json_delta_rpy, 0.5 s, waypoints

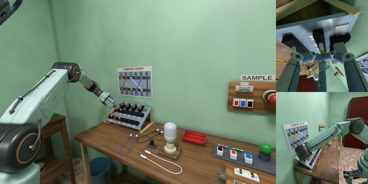R 598 197 126, 38 -62 -69, 48 -50 72, 0, tips 0 -4 133, 7 6 134, -6 4 134. Base. Camera -100 -491 418, 82 55 -19, 55 -84 -5

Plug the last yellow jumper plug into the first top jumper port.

{"arm": {"position": {"x": 10.8, "y": -0.6, "z": -21.2}, "rotation": {"roll": 0.0, "pitch": 0.1, "yaw": -0.1}, "grip": 0.18, "thumb": {"thumb_x": 0.0, "thumb_y": 20.4, "thumb_z": -19.7}, "index": {"index_x": -27.7, "index_y": -17.5, "index_z": -31.8}, "middle": {"middle_x": 26.0, "middle_y": -16.5, "middle_z": -31.7}}, "base": {"forward": -0.2, "left": -0.1, "turn_left": 0.0}}
